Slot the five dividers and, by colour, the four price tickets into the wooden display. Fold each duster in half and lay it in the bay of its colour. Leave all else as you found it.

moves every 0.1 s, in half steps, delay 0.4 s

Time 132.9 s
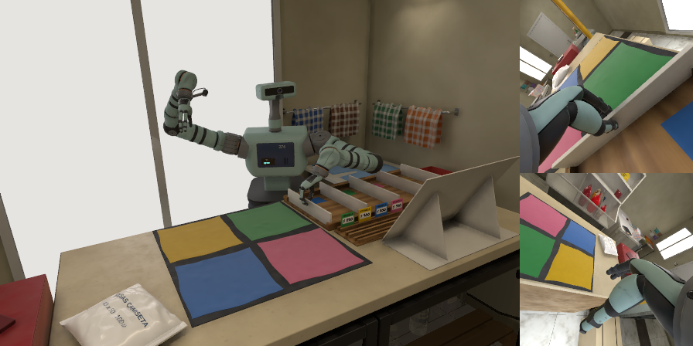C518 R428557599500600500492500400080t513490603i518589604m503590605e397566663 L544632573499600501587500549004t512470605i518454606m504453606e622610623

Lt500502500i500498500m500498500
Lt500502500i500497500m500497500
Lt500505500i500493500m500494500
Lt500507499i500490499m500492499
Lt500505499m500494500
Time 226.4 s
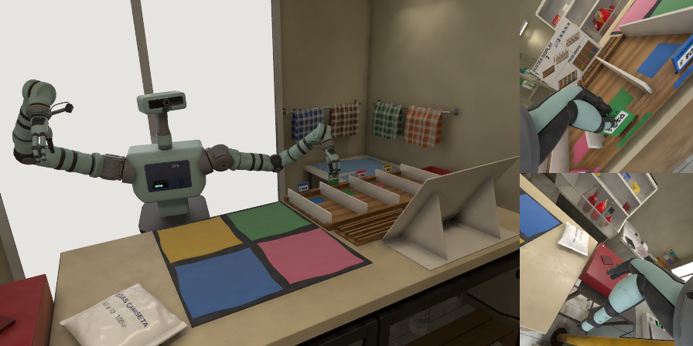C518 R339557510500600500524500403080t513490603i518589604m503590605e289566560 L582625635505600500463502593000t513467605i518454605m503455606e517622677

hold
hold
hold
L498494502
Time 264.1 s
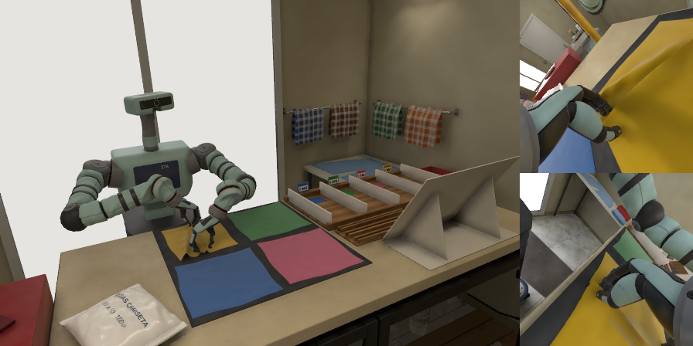C518 R431642554500600500590500544000t513536603i518547604m504547605e344613518 L451642509499600500590501544025t513477603i518441605m504438605e483617587

L498498502t500496499i500504499m500505499
Lt500496499i500504500
L498496502m500504500
Lt500495498i500504499
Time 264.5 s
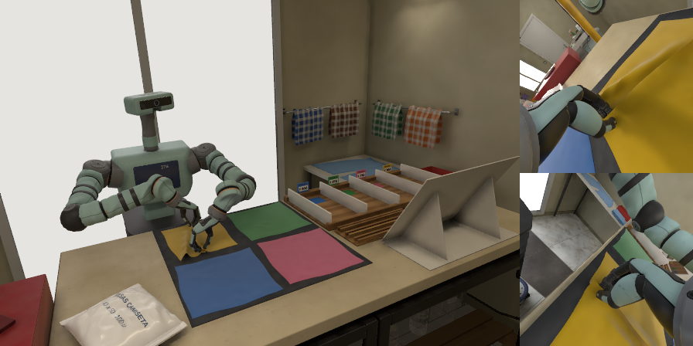C518 R431642554500600500590500544000t513536603i518547604m504547605e344613518 L450642509499600500590501544005t514465601i518449603m504444604e482617587

Lt500494498i499505498m500505499
Lt501493498
hold
Li500505499
Lt501493498i500506499m500502500
hold
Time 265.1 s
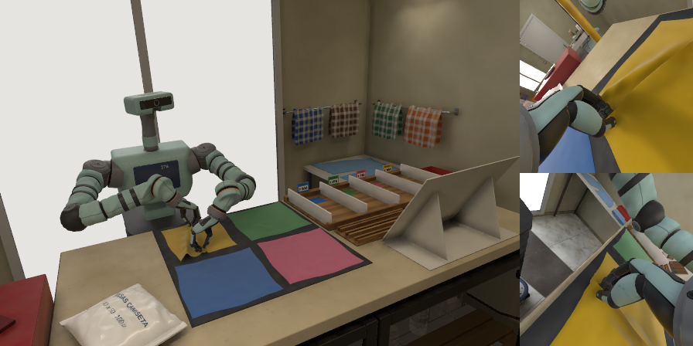C518 R431642554500600500590500544000t513536603i518547604m504547605e344613518 L450642509499600500590501544002t514464601i518452603m504449604e482617586

R498496502 Lt501492497i500507498m500503499
R498490502 L500492502m500504499
R500484502 L500484502i500508497
R500480502 L500478502
R498478502 L498476504t501491496
R498474502 L498474504
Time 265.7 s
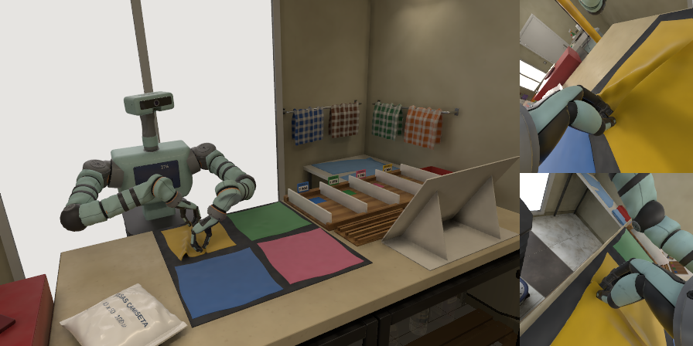C518 R431642554500600500590500544000t513536603i518547604m504547605e344613518 L450642509499600500590501544000t513464602i517452604m504451604e482617586

R498472502 L498472502
R498470502 L500468502500500498500
R498466502 L500464502
R498462502 L500462504
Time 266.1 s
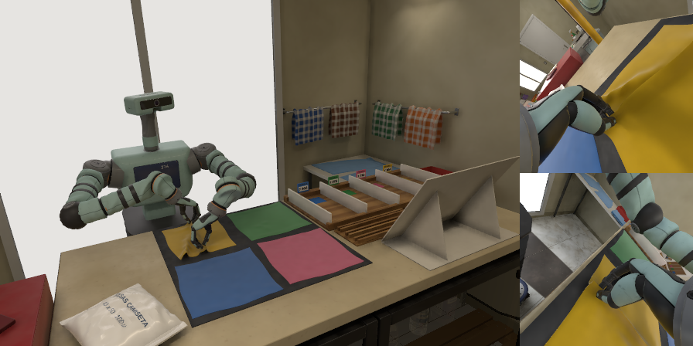C518 R431638554500600500590500544000t513536603i518547604m504547605e344611518 L450639509499600500590501544000t514464602i518452604m503453604e482614586

R498460502 L500460504
R498458502 L500456504
R498456502 L500454504
R498456502 L500456504
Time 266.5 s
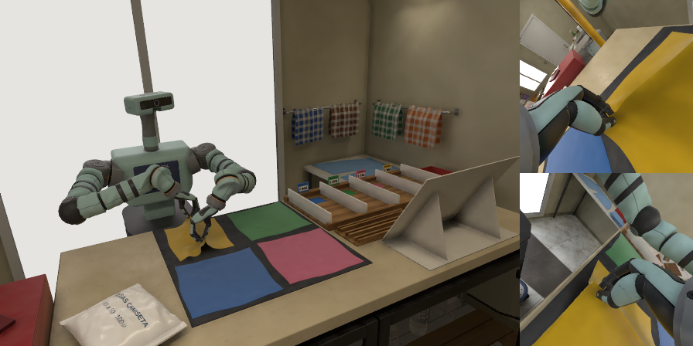C518 R431632554500600500590500544000t513536603i518547604m504547605e345606517 L450632509500600500590500544000t514464602i518452604m503453604e483610585

R498456502 L502456502
R498456502 L502456502t501491497
R498460502 L502460504
R498462502 L500462506
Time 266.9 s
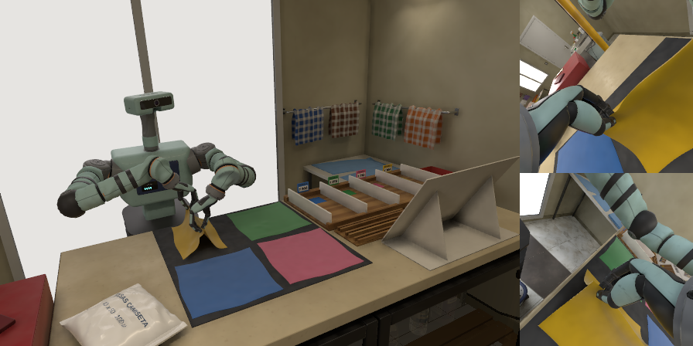C518 R430623554500600500590500544000t513536603i518547604m504547605e345599517 L450623509500600500590500544000t514464602i518452604m503453604e483605584

R498464502 L500464504m500503499
R498468502 L502466504t501491496i499509497
R498472502 L500470504
R498474502 L500474504
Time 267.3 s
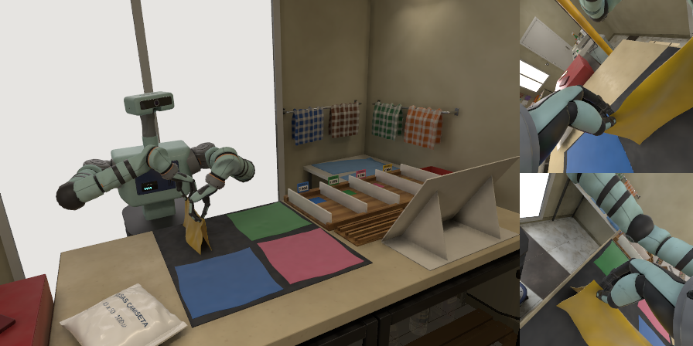C518 R430614554500600500590500544000t513536603i518547604m504547604e346593517 L451614510500600500590500544000t514463602i518452604m503452604e482599583

R498476502 L502476504t501490496m500503499
R498478502 L500478504
R498482502 L500482502
R498488502 L500488502
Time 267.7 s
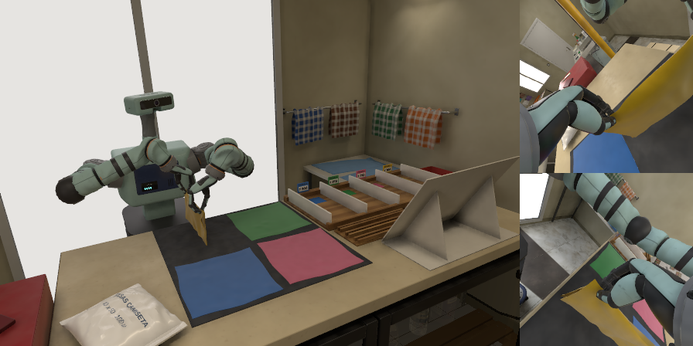C518 R430607554500600500590500544000t513536603i518547604m504547604e346588518 L452607510500600500590500544000t513463602i517452605m503453604e481594583

Lm501503499
Li500510497
hold
hold
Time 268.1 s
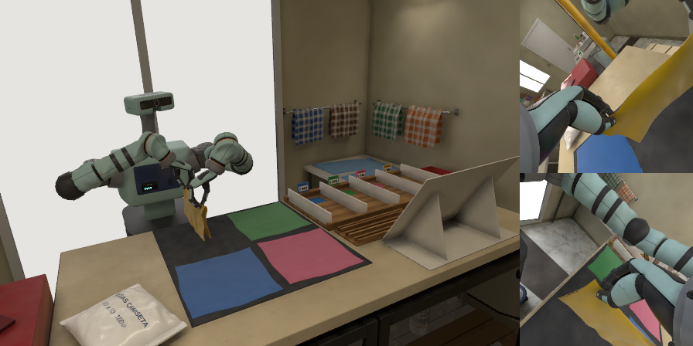C518 R430603554500600500590500544000t513536603i518547604m504547604e346585518 L452603510500600500590500544000t513463602i517452605m503453604e480591583

Lt501489495m500504498
hold
hold
hold
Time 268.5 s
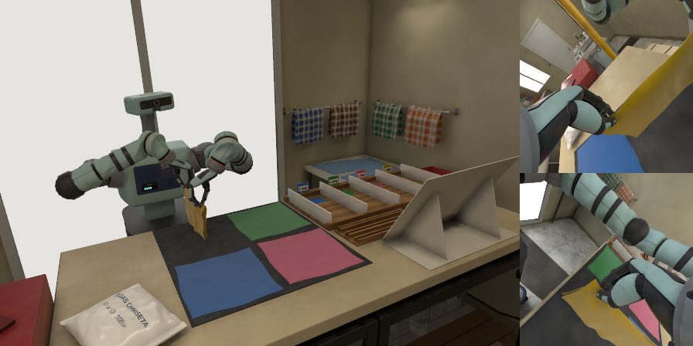C518 R430603554500600500590500544000t513536603i518547604m504547604e346585518 L452603510500600500590500544000t514464603i518452605m504453604e480591582

hold
Ri499492497
hold
hold
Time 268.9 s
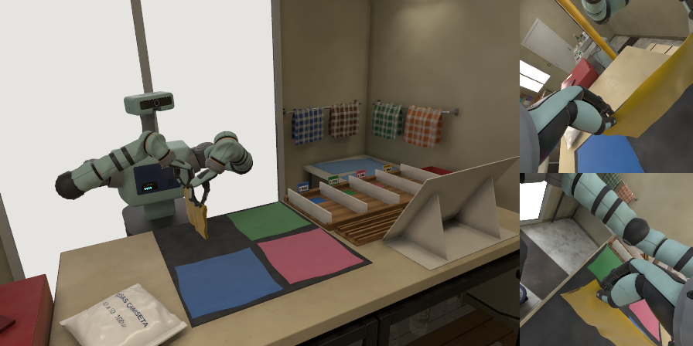C518 R430603554500600500590500544000t513536603i518547604m504547604e346585518 L452603510500600500590500544000t514464603i518452605m504454604e480591583

hold
hold
hold
hold
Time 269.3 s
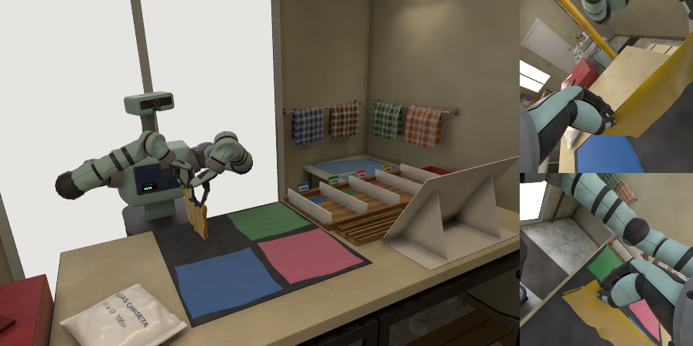C518 R430603554500600500590500544000t513536603i517547604m504547604e346585518 L452603510500600500590500544000t514464603i518452605m504454604e480591583

hold
hold
hold
hold
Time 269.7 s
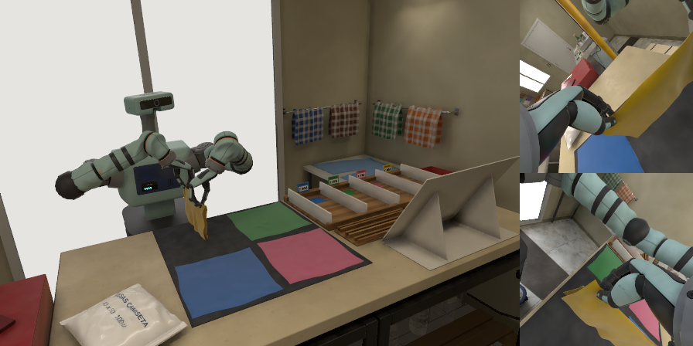C518 R430603554500600500590500544000t513536603i517547604m504547604e346585518 L452603510500600500590500544000t514464603i518452605m504454604e480591583

hold
hold
hold
hold
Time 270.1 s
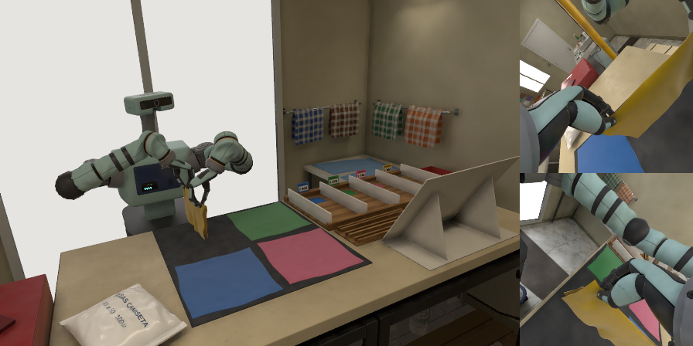C518 R430603554500600500590500544000t512536603i517547604m504547604e346585518 L452603510500600500590500544000t514464603i518452605m504454604e480591583

hold
hold
hold
hold
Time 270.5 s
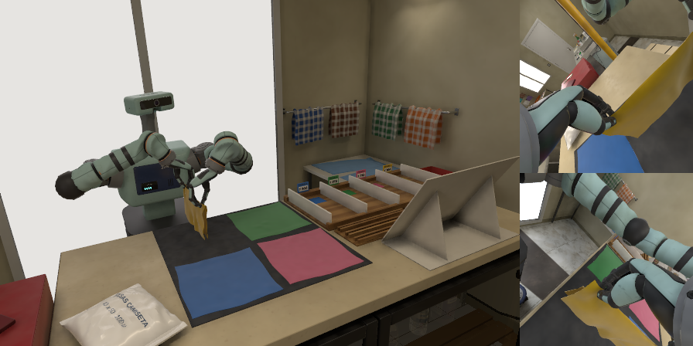C518 R430603554500600500590500544000t512536603i517547604m504547604e346585518 L452603510500600500590500544000t514464603i518452605m504454604e480591583

hold
R506494504 L504492504
R512490507 L512488507
R520486509 L520484509
R526482509 L526482509
R528480509 L528482509
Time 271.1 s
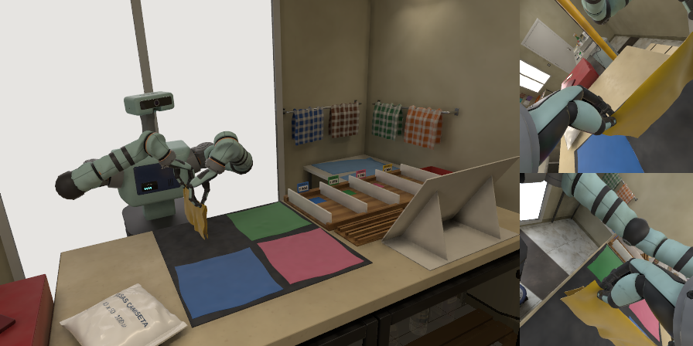C518 R430603554500600500590500544000t512536603i517547604m504547604e346585518 L452603510500600500590500544000t514464603i518452605m504454604e480591583

R526480509 L524482509
R520484507498498498500 L520484507500498500500
R514488505 L514486505
R506492504 L506492504
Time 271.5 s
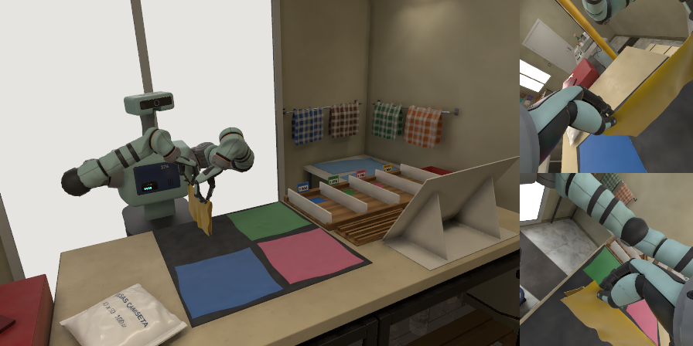C518 R435600555499600500590500544000t512536603i517547604m504547604e351583520 L457600511500600500590500544000t514464603i518452605m504454604e481589583

hold
hold
R496496502
hold
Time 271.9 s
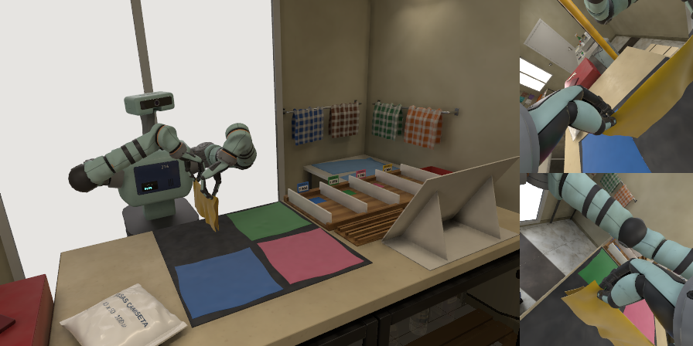C518 R440597556500600500589500545000t512536603i517547604m504547604e356580522 L462597512500600500590500545000t514464603i518452605m504454604e482586584

hold
R496496504
hold
R498496502
L498496502
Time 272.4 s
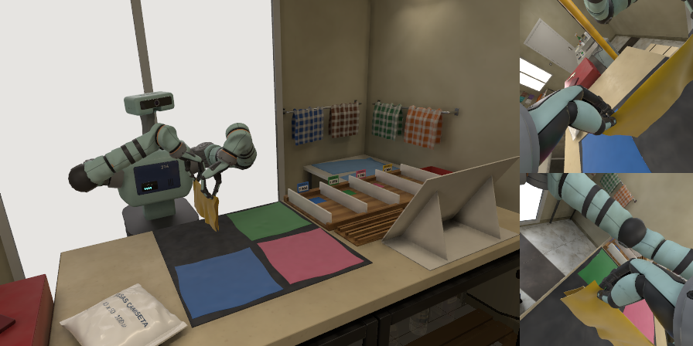C518 R440597556500600500589500545000t512536603i517547604m504547604e356580522 L462597512500600500589500545000t514464603i518452605m504454604e482586585

hold
hold
hold
hold
hold
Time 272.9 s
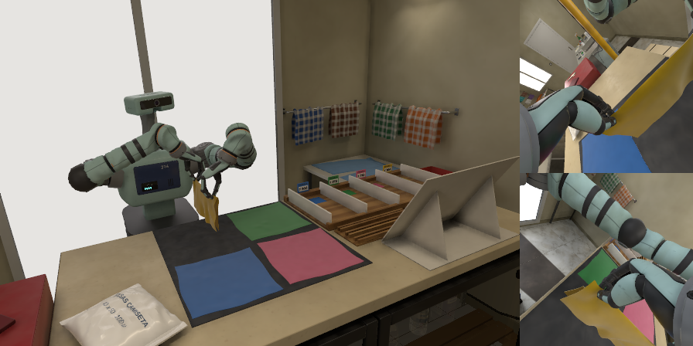C518 R439597556500600500589500545000t512536603i517547604m504547604e356580522 L462597512500600500589500545000t514464603i518452605m504454604e482586584

B500503500
B500508500
B501514500
B501519499
B501524499
B501530500
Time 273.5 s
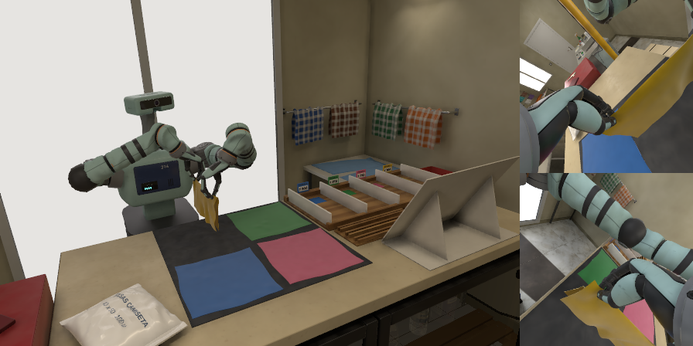C518 R439597556500600500589500545000t512536603i517547604m504547604e356580522 L462597512500600500589500545000t514464603i518452605m504454604e482586585

B501535499
B501539499
B502543499
B502547499
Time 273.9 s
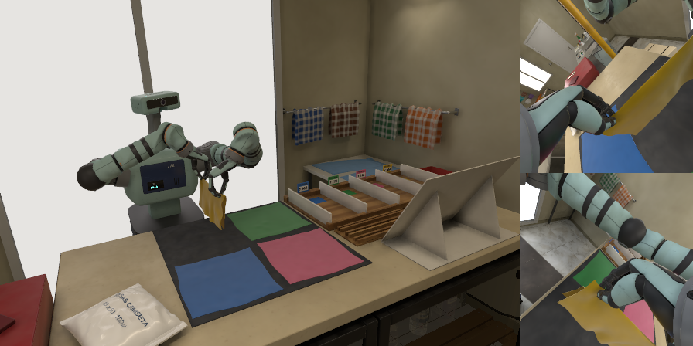C518 R447597559500600500590500544000t512536603i517547604m504547604e364580525 L469597515500600500590500544000t514464603i518452605m504454604e490586588

B502552499
B502556499
B502559499
B502562498
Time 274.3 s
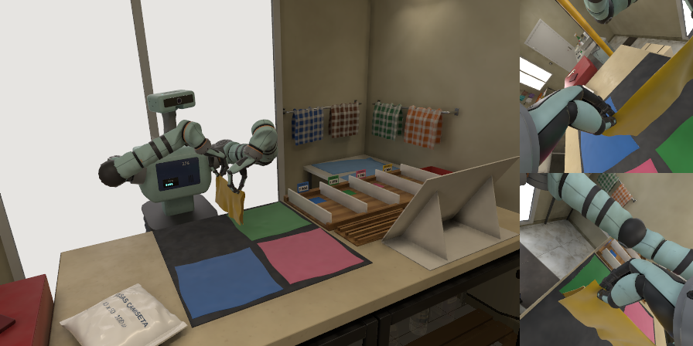C518 R462597566500600500590500544000t512536603i517547604m504547604e379580533 L484597522500600500590500544000t514464603i518452605m504454604e505586594

B503564498
B503567499
B503569499
B503570498
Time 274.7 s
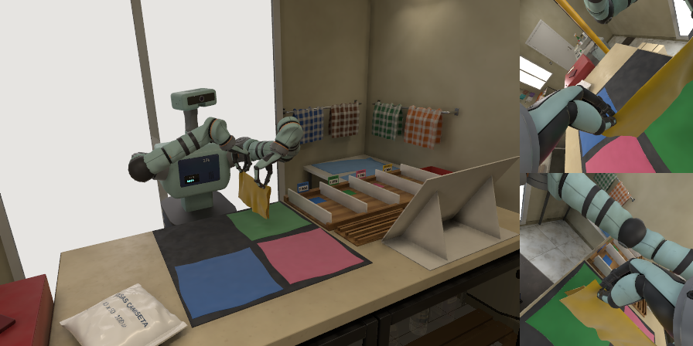C518 R484597576500600500590500544000t512536603i517547604m504547604e401580543 L506597532500600500590500544000t514464603i518452605m504454604e527586604

B502572498
B502573498
B503573498
B503572499
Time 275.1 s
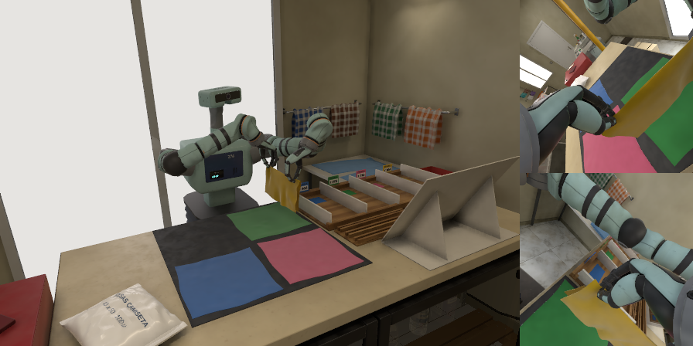C518 R511597588500600500590500543000t512536603i517547604m504547604e427580555 L533597543500600500590500544000t514464603i518452605m504454604e554586615

B503572499
B503571498
B503570498
B502568499
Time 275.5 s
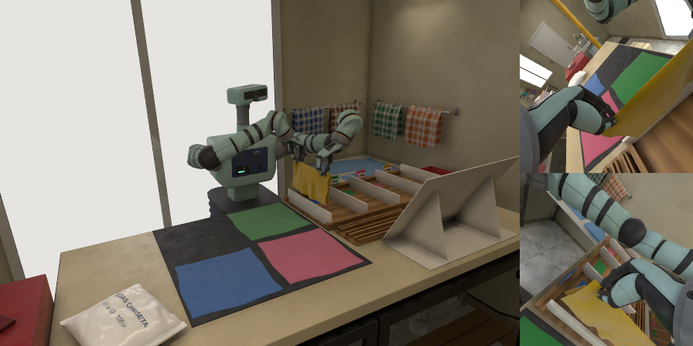C518 R541597601500600499590500543000t512536603i517547604m504547604e456580568 L562597556500600500590500543000t514464603i518452605m504454604e584586628

B502566499
B503564498
B503561498
B502558499
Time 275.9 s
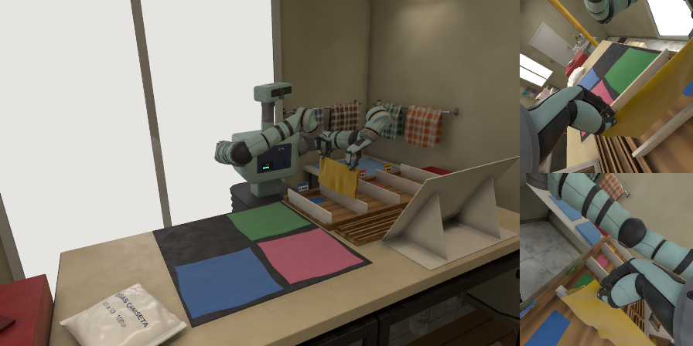C518 R570597612500600500591500542000t512536603i517547604m504547604e485580580 L591597568500600500591500542000t514464603i518452605m504454604e613586640

B502554499
B502550499
B502546499
B501542499
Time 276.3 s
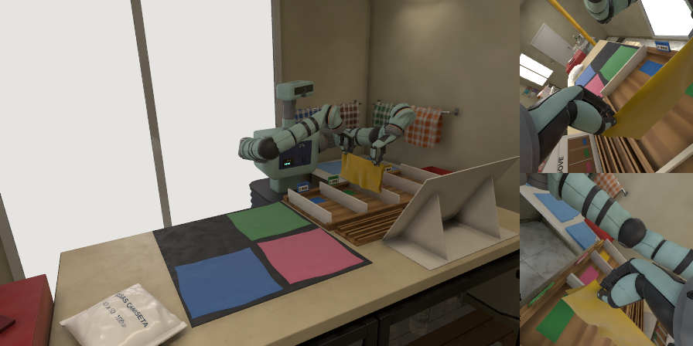C518 R596597623500600499591500542000t512536603i517547604m504547604e511580591 L617597579500600500591500542000t514464603i518452605m504454604e639586650

B501537499
B501532499
B501528499
B501523500
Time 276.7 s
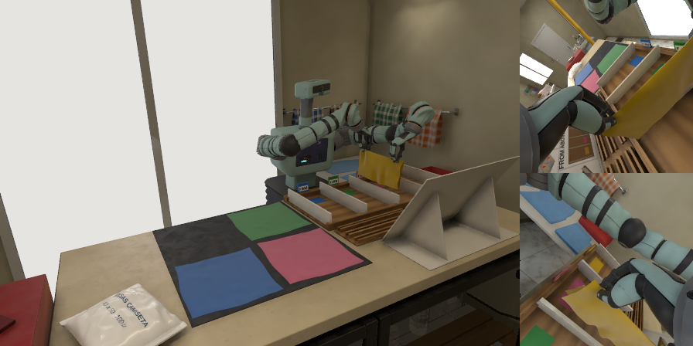C518 R617597632500600499591500542000t512536603i517547604m504547604e531580600 L637597587500600500591500542000t514464603i518452605m504454604e660586659

B501517500
B501512500
B500506500
hold
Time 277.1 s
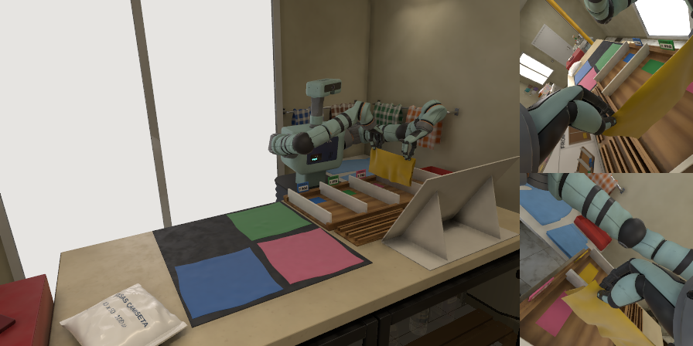C518 R630597638500600500591500541000t512536603i517547604m504547604e545580606 L651597593500600500591500542000t514464603i518452605m504454604e673586664

hold
hold
hold
hold
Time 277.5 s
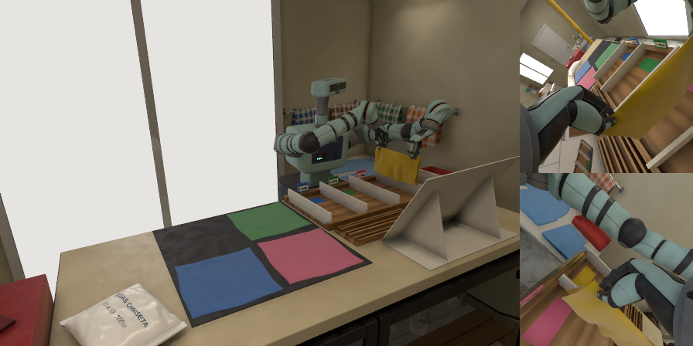C518 R636597640500600500591500542000t512536603i517547604m504547604e550580608 L656597595499600500591500542000t514464603i518452605m504454604e678586666

hold
hold
hold
hold
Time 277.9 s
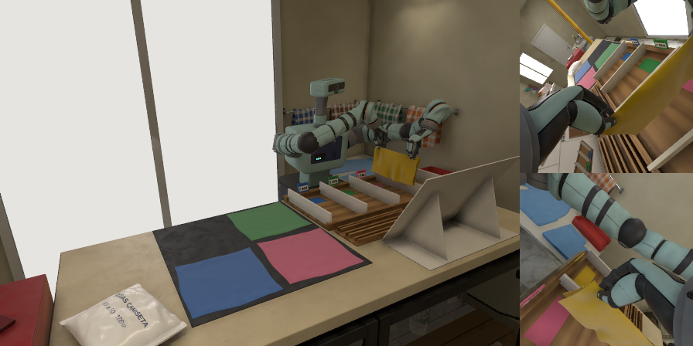C518 R635597639500600500591500542000t512536603i517547604m504547604e550580608 L655597595500600500591500542000t514464603i518452605m504454604e678586666

hold
hold
hold
hold
